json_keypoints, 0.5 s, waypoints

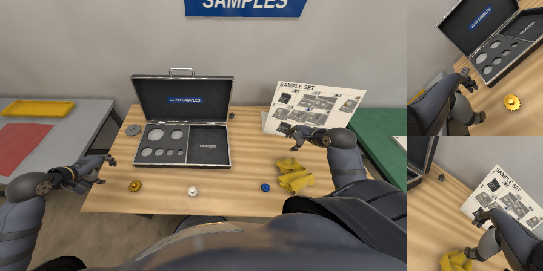R 365 -484 153, 4 -1 -100, 94 -35 4, 56, tips 15 11 124, 24 82 125, 6 82 125, -10 40 66, -21 39 59. L 399 320 149, 4 -1 -100, -93 36 -4, 55, tips 15 -12 124, 24 -82 125, 6 -82 125, -10 -40 66, -21 -39 59. Base. Head -13 54. Camera 121 -16 682, 57 -13 -81, -22 -98 0
{"right": {"points": [360.3, -482.6, 273.1, 329.4, -470.6, 151.8, 400.2, -497.1, 154.7], "thumb": [15.2, 11.5, 124.4], "index": [23.8, 81.9, 125.4], "middle": [6.0, 82.3, 125.4], "ring": [-10.1, 39.7, 66.2], "little": [-21.1, 39.3, 59.2]}, "left": {"points": [394.2, 321.4, 268.7, 363.5, 333.8, 147.4, 433.6, 306.7, 150.2], "thumb": [15.2, -11.7, 124.4], "index": [23.8, -81.7, 125.4], "middle": [5.9, -82.1, 125.4], "ring": [-10.0, -39.8, 66.4], "little": [-21.0, -39.4, 59.2]}, "base": [0.0, 0.0, 0.000], "head": [-0.219, 0.950]}

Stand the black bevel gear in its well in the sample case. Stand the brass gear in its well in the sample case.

{"right": {"points": [289.9, -657.5, 246.3, 267.7, -636.1, 124.9, 319.5, -686.1, 127.9], "thumb": [15.3, 12.8, 124.3], "index": [23.8, 79.9, 125.4], "middle": [6.0, 80.4, 125.4], "ring": [-10.1, 40.8, 66.2], "little": [-20.8, 39.3, 59.2]}, "left": {"points": [371.3, 280.9, 232.8, 352.3, 305.3, 111.4, 395.4, 248.2, 114.3], "thumb": [15.2, -13.0, 124.5], "index": [23.8, -80.5, 125.4], "middle": [6.6, -80.7, 125.3], "ring": [-9.9, -40.5, 66.5], "little": [-20.7, -39.4, 59.2]}}
